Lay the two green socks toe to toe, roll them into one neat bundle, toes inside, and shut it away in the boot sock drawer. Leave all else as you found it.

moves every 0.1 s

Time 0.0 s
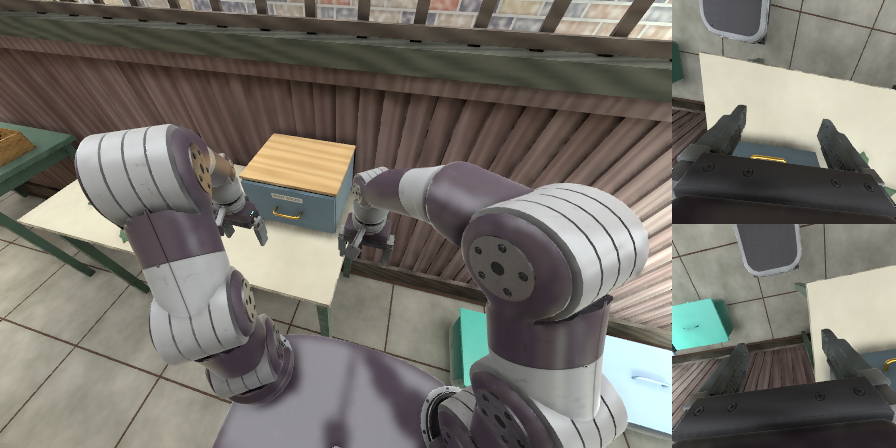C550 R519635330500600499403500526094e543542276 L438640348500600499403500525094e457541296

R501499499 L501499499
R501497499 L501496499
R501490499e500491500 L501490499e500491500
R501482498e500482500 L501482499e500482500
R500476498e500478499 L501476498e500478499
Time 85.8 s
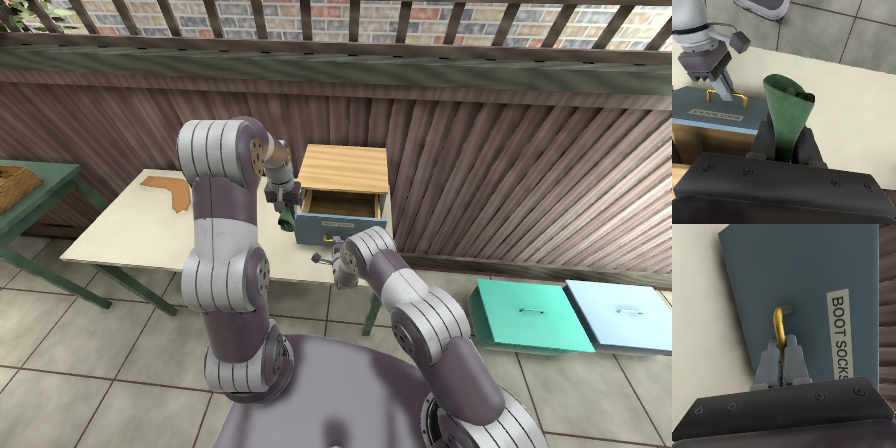C550 R501694386486540591503409541010e518604313 L463647374500600501400500509022e465550316

R493500445 L536498534511500499500
R493500448 L540498539513500498500
R494500455 L540498539514500497500
R495500468 L537497536513500498500
R497500485 L531497531511500498500
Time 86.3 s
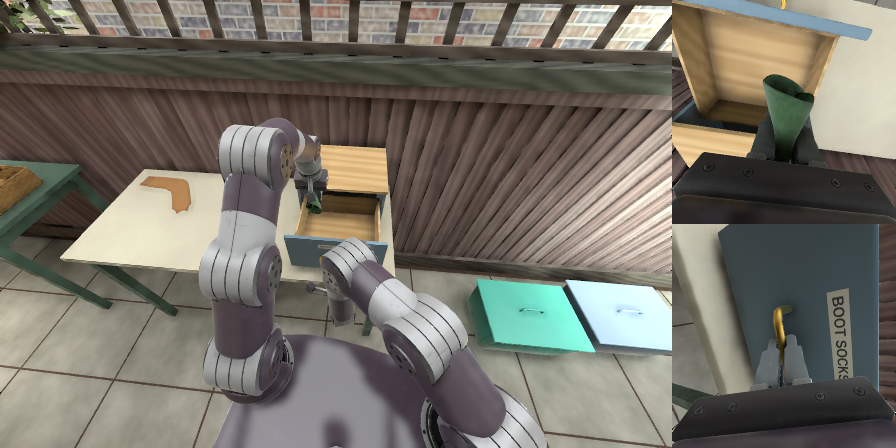C550 R499693359487540591503409541010e508601303 L484646397502597524400499509022e474556323

L522498521508500498500
R498500498 L510499509
hold
hold
hold
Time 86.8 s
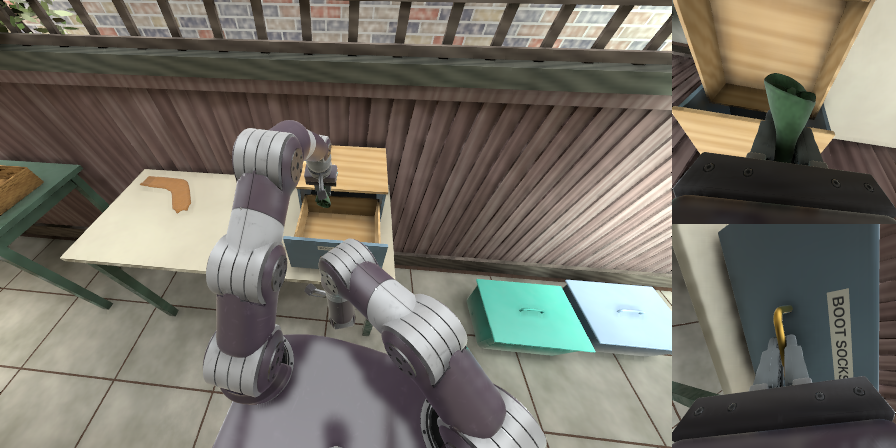C550 R498693358487541590503409541010e507601303 L489646403503595531400500509022e476558325

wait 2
L500498499
L501498499
hold
L500499498
hold
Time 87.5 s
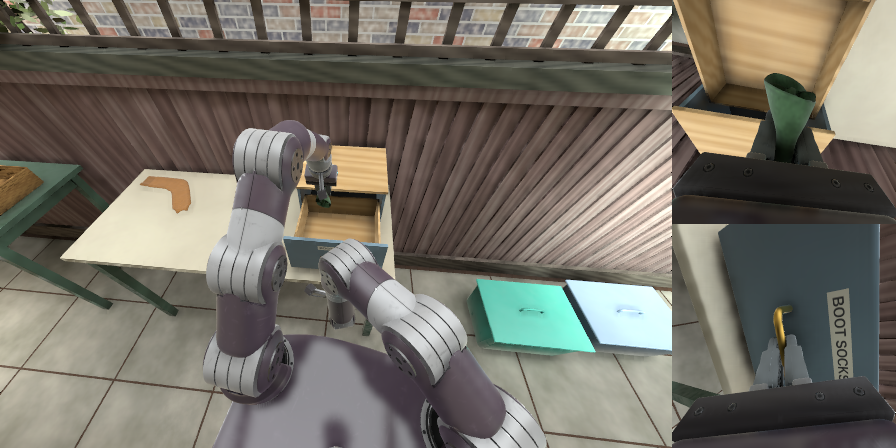C550 R498693358487541590503409541010e507601303 L489646403503595531400500509022e476558325

hold
hold
L500517499497500500500
L500535499493500501500
L500546500492500501500
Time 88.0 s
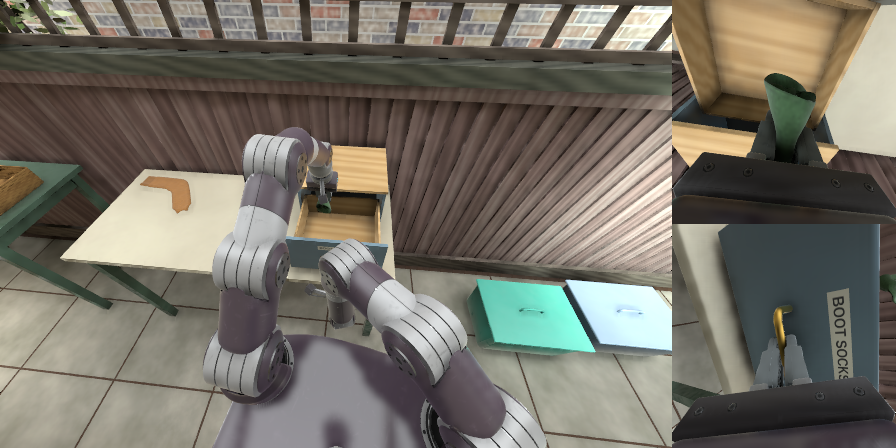C550 R498693358487541590503409541010e507601303 L489654403502597526400500509022e477563329

L499551499492500501500
L499553498493500500500
L500553498495500500500
L500553499497500500500
L501552499499500500500
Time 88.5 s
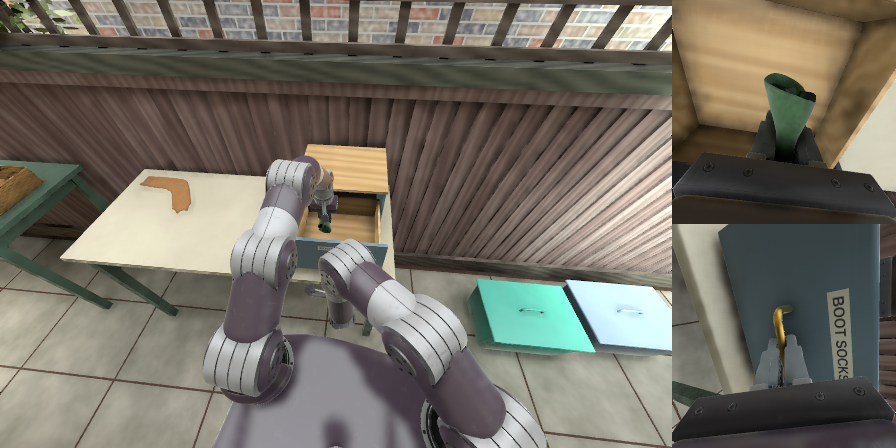C550 R498693358487541590503409541010e507601303 L489686403501599512400500510022e479584341

L504547498500500500500
L508541497500500500500
L513534497
L518528497
L519522497
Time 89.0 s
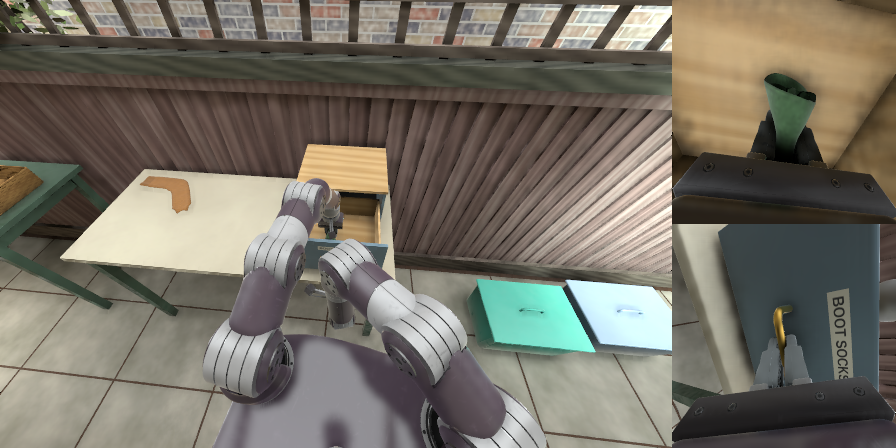C550 R498693358487541590503409541010e507601303 L495706402501599512400500510022e483601345

L516518497
L510510498
L503502499501500500540
L500497499500500500540
L500496499500500500536
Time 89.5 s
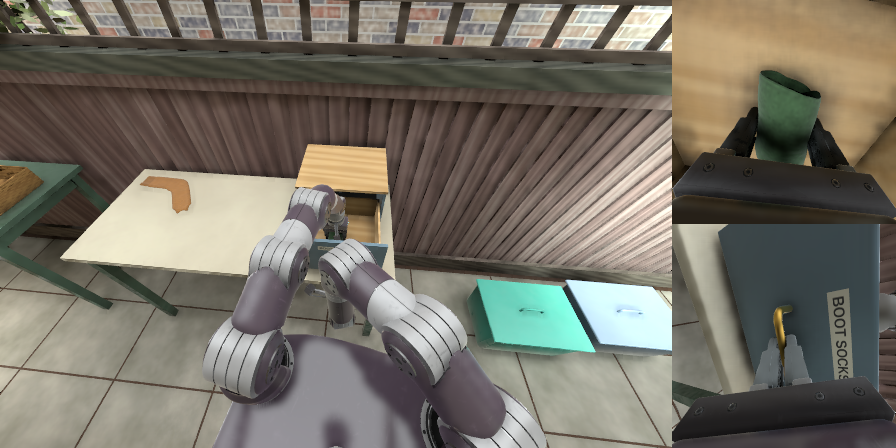C550 R498693358487541590503409541010e507601303 L499711402501599512400500510072e486606346

L500496499
L500493499
L500477499
L500460499
L500451499
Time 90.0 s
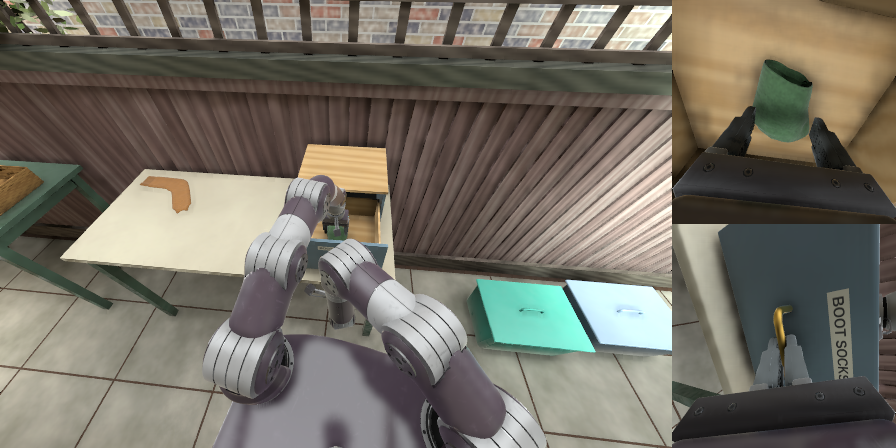C550 R498693358487541590503409541010e507601303 L499701402501599513400500510072e486598344

L500454498
L500471499
hold
L499498499
hold
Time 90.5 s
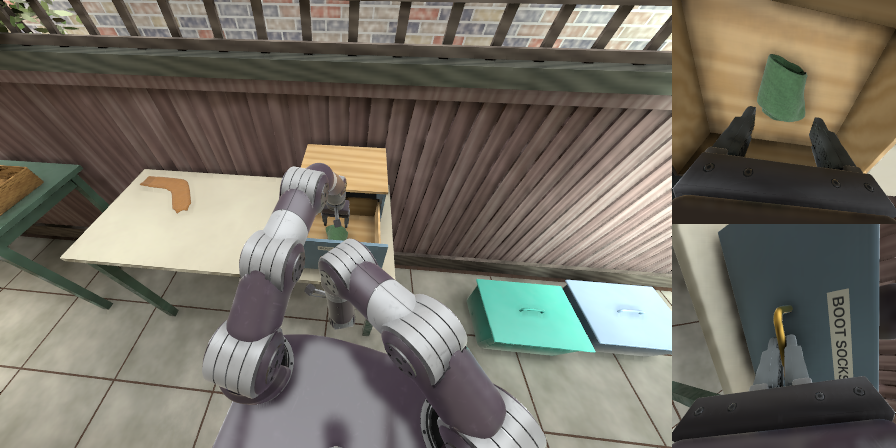C550 R498693358487541590503409541010e507601303 L499688402501599512400500510072e485588342

hold
hold
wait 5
L499484499501500499500
L499467499
L499455499502500499500
